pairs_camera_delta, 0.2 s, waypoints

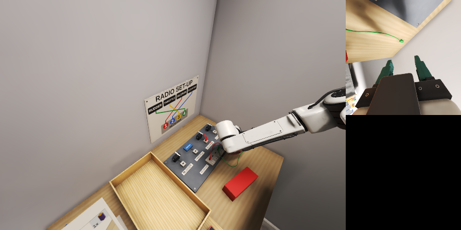R 387 136 698, 72 30 63, -13 -83 55, 60. Base. Head -45 38. Camera 655, 0 -79 -61

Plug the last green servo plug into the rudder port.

position x=+42 y=+13 z=+34 rotation rx=-14.0 ry=-9.2 rz=-21.2 | base forward=+0 left=+0 turn_left=+0.0 | head pan=+0.1 tilt=+0.1
